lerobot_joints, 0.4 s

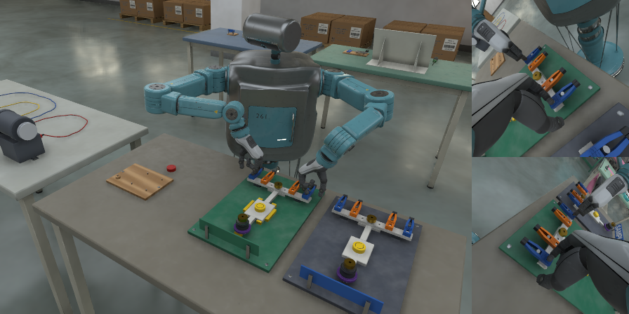R joints 102 42 -93 124 79 -66 25, 417 -95 65, -11 -20 -97, 51 83 -23, 19, tips 15 23 124, 16 71 125, 6 43 74. L joints 106 24 -101 69 121 -80 -81, 547 121 67, 11 19 -97, 52 82 22, 19, tips 15 -23 124, 15 -70 125, 6 -43 74. Torso joints 239. Base. Camera 1489 -114 748, -86 -2 -51, -4 100 2
{"right_j1.pos": 102.0, "right_j2.pos": 42.3, "right_j3.pos": -93.3, "right_j4.pos": 123.7, "right_j5.pos": 79.3, "right_j6.pos": -65.6, "right_j7.pos": 25.2, "right_grip.pos": 20, "right_thumb_x.pos": 15.2, "right_thumb_y.pos": 22.8, "right_thumb_z.pos": 124.2, "right_index_x.pos": 15.5, "right_index_y.pos": 70.8, "right_index_z.pos": 125.1, "right_middle_x.pos": 6.4, "right_middle_y.pos": 43.4, "right_middle_z.pos": 74.4, "left_j1.pos": 105.8, "left_j2.pos": 23.5, "left_j3.pos": -100.7, "left_j4.pos": 68.7, "left_j5.pos": 121.5, "left_j6.pos": -79.6, "left_j7.pos": -81.2, "left_grip.pos": 19, "left_thumb_x.pos": 15.5, "left_thumb_y.pos": -23.1, "left_thumb_z.pos": 124.2, "left_index_x.pos": 15.3, "left_index_y.pos": -70.5, "left_index_z.pos": 125.2, "left_middle_x.pos": 6.3, "left_middle_y.pos": -42.9, "left_middle_z.pos": 73.8, "t1.pos": 239.3, "forward.pos": 0.0, "left.pos": 0.0, "turn_left.pos": 0.0}

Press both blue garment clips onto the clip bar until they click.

{"right_j1.pos": 100.4, "right_j2.pos": 42.1, "right_j3.pos": -94.2, "right_j4.pos": 123.0, "right_j5.pos": 77.4, "right_j6.pos": -64.6, "right_j7.pos": 25.0, "right_grip.pos": 20, "right_thumb_x.pos": 15.7, "right_thumb_y.pos": 23.1, "right_thumb_z.pos": 124.2, "right_index_x.pos": 15.0, "right_index_y.pos": 70.7, "right_index_z.pos": 125.4, "right_middle_x.pos": 6.4, "right_middle_y.pos": 43.5, "right_middle_z.pos": 74.6, "left_j1.pos": 104.2, "left_j2.pos": 23.2, "left_j3.pos": -100.8, "left_j4.pos": 67.9, "left_j5.pos": 120.7, "left_j6.pos": -78.8, "left_j7.pos": -82.0, "left_grip.pos": 19, "left_thumb_x.pos": 16.1, "left_thumb_y.pos": -23.1, "left_thumb_z.pos": 124.2, "left_index_x.pos": 15.4, "left_index_y.pos": -70.3, "left_index_z.pos": 125.5, "left_middle_x.pos": 6.2, "left_middle_y.pos": -43.0, "left_middle_z.pos": 74.1, "t1.pos": 239.0, "forward.pos": 0.0, "left.pos": 0.0, "turn_left.pos": 0.0}
